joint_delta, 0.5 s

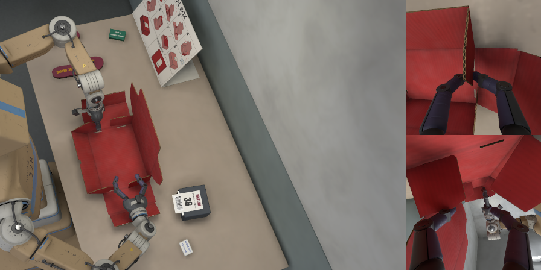R joints 72 47 -110 81 3 50 -15, 416 -129 103, 0 97 -24, -96 7 27, 67, tips 0 -42 146, 0 42 147. L joints 96 21 -105 105 -70 2 84, 362 136 66, 0 -12 -99, 0 99 -12, 0, tips 0 4 143, 0 -8 146. Torso joints 468. Base. Camera 234 -586 1760, 29 30 -91, 93 -32 19

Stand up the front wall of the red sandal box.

R497497501494498503505504t500496500i500501500 L463429458361507488434500t500478486i500538474
